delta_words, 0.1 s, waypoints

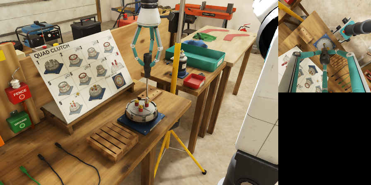R 35 324 717, 0 100 -1, -29 -1 -96, 25, tips 0 -19 198, 16 10 199, -16 11 198. Base. Camera 591, 0 54 84, 100 0 0

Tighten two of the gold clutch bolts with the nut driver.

R down 2 cw 3 open 7t501526491i451493478m536467477 B500500500
